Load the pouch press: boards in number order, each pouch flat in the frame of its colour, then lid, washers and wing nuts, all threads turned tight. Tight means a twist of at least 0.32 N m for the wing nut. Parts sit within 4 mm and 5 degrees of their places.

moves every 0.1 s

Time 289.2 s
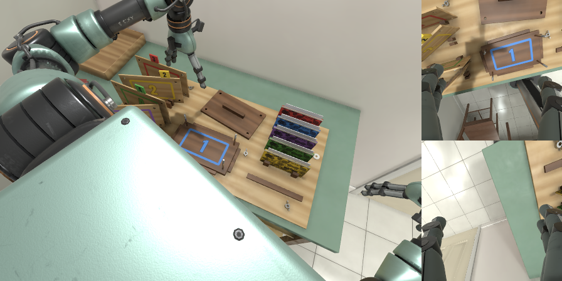C560 R628650282500600500428500570126t500425646i512574647m488574647e575617228 L480616381500600500572500430126t500575645i512426647m488426647e413573341 E544561

R500499498t500501500i500499500m500499500 L499499498t500499500i500501500m500501500
R503494502502500498500t500509500i500491500m500491500 Lt500491500i500509500m500509500
R509486508505500495500t500512500i500488500m500488500 Lt500488500i500512500m500512500
R511481508508503494500t500511499i500489499m500489499 Lt500489500i500511500m500511500
R510481503510508496500t500508499i500490499m500490499 Lt500492500i500511500m500511500
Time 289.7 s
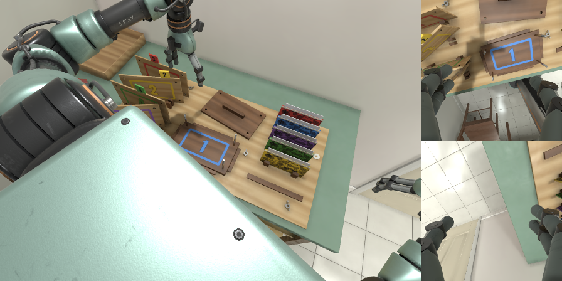C560 R631644285506599508431499572105t500438646i512560647m488560647e576616228 L480617381500600500572500430107t500563646i512439647m488439647e413573341 E544561

R505487494509513499500t500506500i500489500m500489500 Lt500493500i500511500m500511500
R500492485507516502500t500506500i500488500m500488500 Lt500494500i500511500m500511500
R496496480506517505500t500506500i500488500m500488500 Lt500494500i500511500m500511500
R495497480506517506500t500507500i500488500m500488500 Lt500494500i500511500m500511500
R495497480506517506500t500508500i500488500m500488500 Lt500493500i500511500m500511500
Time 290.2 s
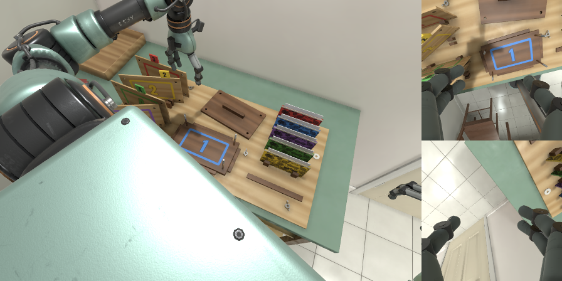C560 R631641279505598518455486588078t500447646i512543647m488543647e579619218 L480617381500600500572500430080t500553646i512456647m488456647e413573341 E544561

R495497480506517507500t500509500i500488500m500488500 Lt500492500i500511500m500511500
R495497479505517508500t500509500i500488500m500488500 Lt500491500i500512500m500512500
R495497480504517508500t500509500i500488500m500488500 Lt500491500i500512500m500512500
R495497479504517508500t500509500i500489500m500489500 Lt500491500i500512500m500512500
R495497479504516509500t500511500i500495500m500495500 Lt500490500i500506500m500506500
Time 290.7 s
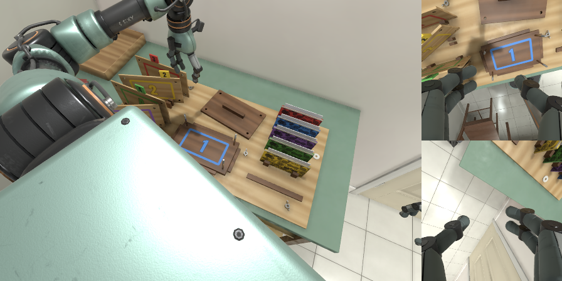C560 R628640269499597526486474596047t500461646i512526647m488526647e583620201 L480617381500600500572500430050t500540646i512473647m488473647e413573341 E544561

R495497479503516510500t500512500i500496500m500496500 Lt500489500i500506500m500506500
R495496480503516510500t500512500 Lt500488500
R495497479502516511500t500503499i500495499m500495499 Lt500496499i500504499m500504499
R495497480502516511500t500513496i500488497m500488497 Lt500486496i500512497m500512497
R496497480501516511500t500504499i500498499m500498499 Lt500495499i500503499m500503499
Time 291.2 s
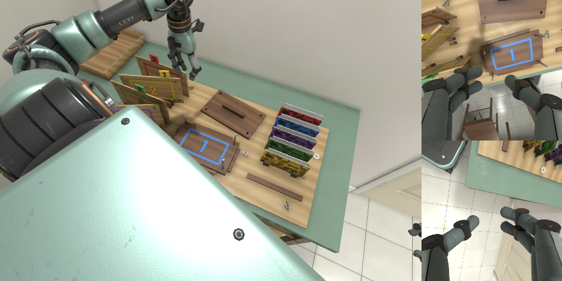C560 R625638259489594532520471593023t500477644i512518645m488518645e589614181 L480617381500600500572500430025t500524644i512482645m488482645e413573341 E544561

R496496480500515512500t500513497i500493498m500493498 Lt500487497i500508498m500508498
R495496481500514512500t500498502i500506502m500506502 Lt500502501i500494501m500494501
R495497481499515513500
R495497481498515513500 Lt500505502
R496497481498514513500
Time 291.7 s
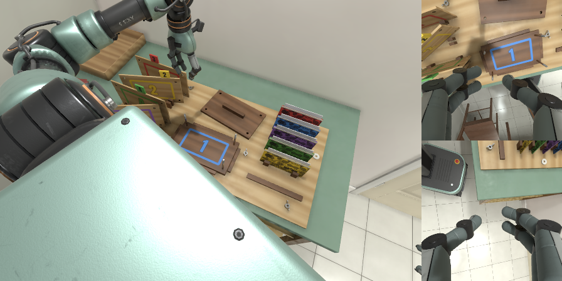C560 R622637250477591534550481585028t500477645i512522647m488522647e594603165 L480616381500600500572500430029t500524645i512478646m488478646e413574341 E544561

R496497481497513513500
R496497482496513513500
R496498484496512512500
R496498486496510511500
R497498490498507508500
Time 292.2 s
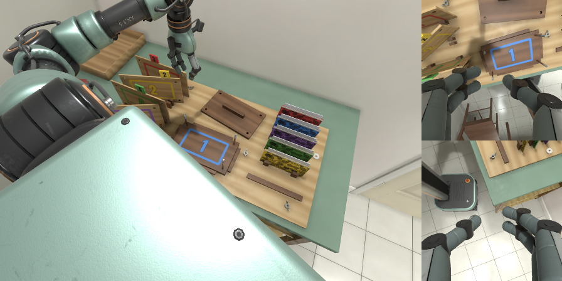C560 R620636242465587534569499573029t500476645i512523647m488523647e598592155 L480616381500600500572500430030t500524645i512477646m488477646e413574341 E544561

hold
R499499498
hold
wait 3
R498499498 L498498497
hold
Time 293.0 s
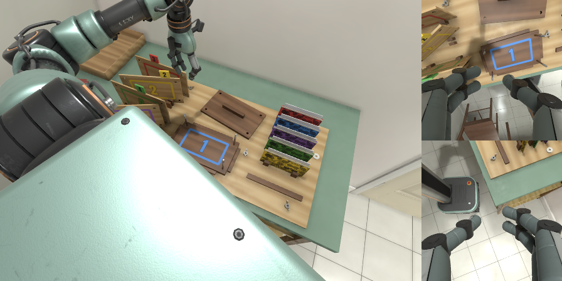C560 R620636241464587535570500572029t500476645i512523647m488523647e598590153 L480616381500600500572500430030t500524645i512477646m488477646e413573341 E544561

R499499498
hold
hold
hold
L500499498
L502500497499499498500
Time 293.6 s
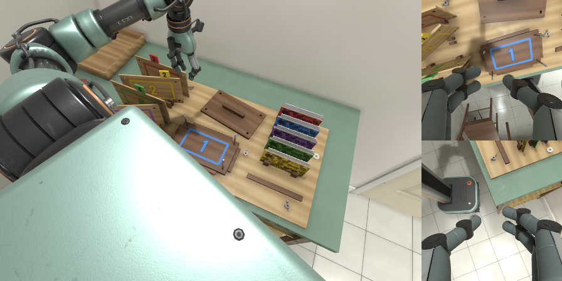C560 R620636241464587535570500572029t500476645i512523647m488523647e598590153 L481616380500600500572499430030t500524645i512477646m488477646e413572341 E544561

L505502495498498497500
L507503492497497495500
L511504489495497494500
L514504487494496492500
L517504485492494490500
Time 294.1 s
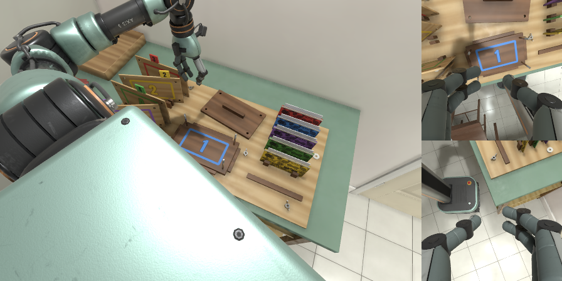C560 R620636241464587535570500572029t500476645i512523647m488523647e598590153 L487619375511599492575486435030t500524645i512477646m488477646e412573341 E544561

L519504483491492489500
L522503480489491489500
L525501478487490488500
L527499478485488486500
L528497477483486486500
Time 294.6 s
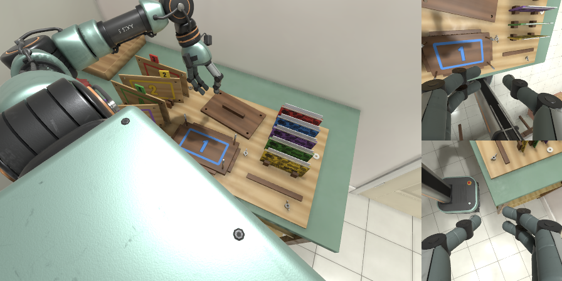C560 R620636241464587535570500572029t500476645i512523647m488523647e598590153 L500620365535590474579456457030t500524645i512477646m488477646e412575339 E544561

L529494477480484486500
L530490477478483485500
L529486480476481486500
L529482483473479487500
L528480488470478487500
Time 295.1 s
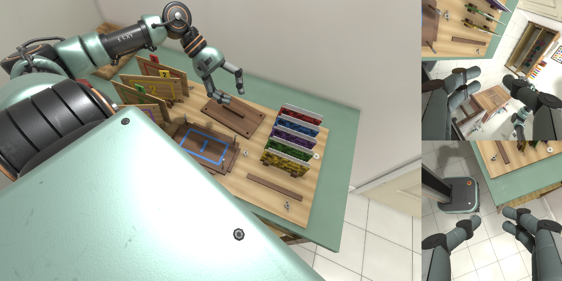C560 R620636241464587535570500572029t500476645i512523647m488523647e598590153 L517612354567562458571430510030t500524645i512477646m488477646e410578337 E544561

L527478494468476488500
L525476500465474489500
L521476507462474490500
L517479514460473491500
L513483521459473492500
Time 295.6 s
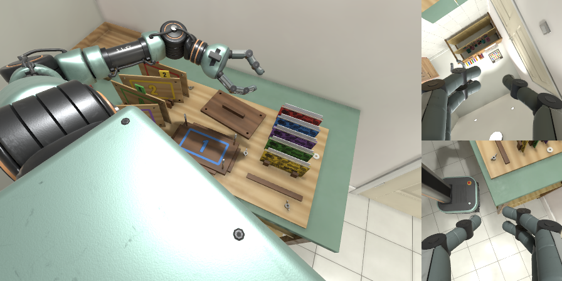C560 R620636241464587535570500572029t500476645i512523647m488523647e598590153 L530600358593522469537452579030t500524645i512477646m488477646e409581334 E544561

L508488528456472493500
L503494534453471493500
L498500537453472494500
L494507538452472494500
L490515535452473494500
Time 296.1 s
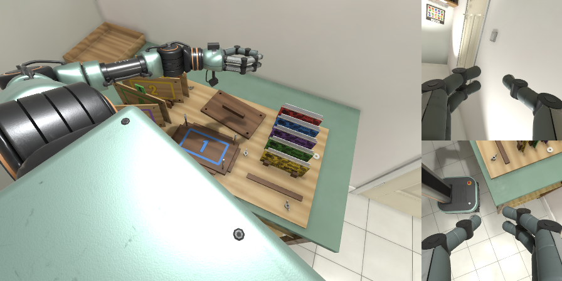C560 R620636241464587535570500572029t500476645i512523647m488523647e598590153 L530600378599502512488532594030t500524645i512477646m488477646e406583329 E544561

L487523531452474495500
L484531526451474496500
L482537519451475497500
L480544512452476498500
L478548505453476499500
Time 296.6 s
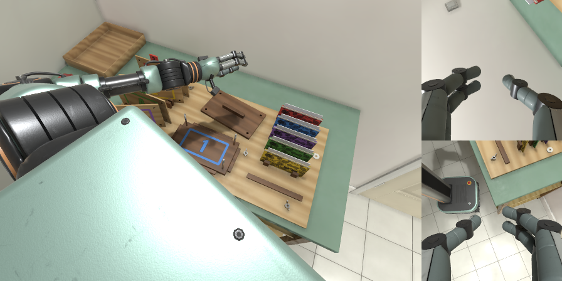C560 R620636241464587535570500572029t500476645i512523647m488523647e598590153 L521620390586524546462590523030t500524645i512477646m488477646e404587325 E544561

L478549499455477501500
L478545496460479504500
L481537494465483507500
L484529493470487509500
L486521492475491510500
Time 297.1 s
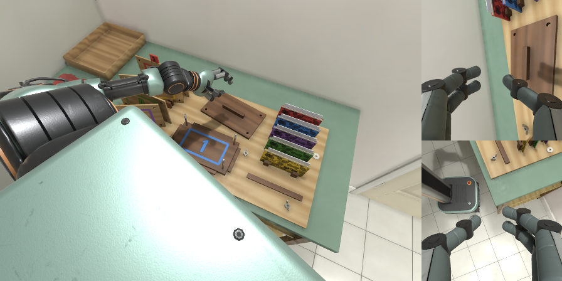C560 R620636241464587535570500572029t500476645i512523647m488523647e598590153 L511641388566562543458577452030t500524645i512477646m488477646e405589323 E544561

L488514491478494510500
L490510488479496510500
L492506485480498509500
L493503481481500508500
L493499479482502508500
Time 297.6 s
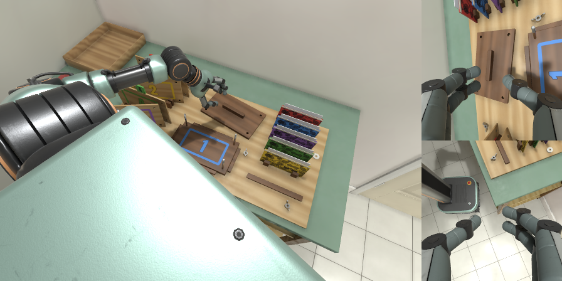C560 R620636241464587535570500572029t500476645i512523647m488523647e598590153 L507646379552584518450546427030t500524645i512477646m488477646e408590327 E544561

L494496478483503507500
L495494478484504506500
L495492478485505505500
L495491479486505504500
L495489479487506504500
